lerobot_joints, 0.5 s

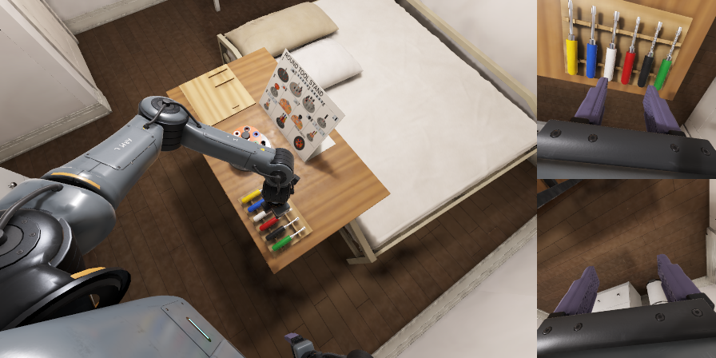R joints 43 49 -120 123 -36 -44 -1, 63 -173 171, -20 15 -97, -60 -80 0, 80. L joints 58 32 -95 96 -69 -29 -48, 376 142 203, -1 0 -100, -31 -95 0, 50. Torso joints 746. Base. Camera 204 34 1013, 29 22 -93, 61 -79 0
{"right_j1.pos": 43.3, "right_j2.pos": 49.4, "right_j3.pos": -120.3, "right_j4.pos": 123.2, "right_j5.pos": -36.4, "right_j6.pos": -43.5, "right_j7.pos": -1.2, "right_grip.pos": 85, "left_j1.pos": 57.8, "left_j2.pos": 31.9, "left_j3.pos": -95.4, "left_j4.pos": 95.6, "left_j5.pos": -69.3, "left_j6.pos": -28.7, "left_j7.pos": -48.3, "left_grip.pos": 53, "t1.pos": 746.1, "forward.pos": 0.0, "left.pos": 0.0, "turn_left.pos": 0.0}

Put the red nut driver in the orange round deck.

{"right_j1.pos": 43.3, "right_j2.pos": 49.4, "right_j3.pos": -120.3, "right_j4.pos": 123.3, "right_j5.pos": -36.5, "right_j6.pos": -43.5, "right_j7.pos": -1.1, "right_grip.pos": 85, "left_j1.pos": 53.4, "left_j2.pos": 32.3, "left_j3.pos": -89.6, "left_j4.pos": 91.0, "left_j5.pos": -72.8, "left_j6.pos": -21.5, "left_j7.pos": -19.5, "left_grip.pos": 36, "t1.pos": 746.0, "forward.pos": 0.3, "left.pos": 0.1, "turn_left.pos": 0.0}
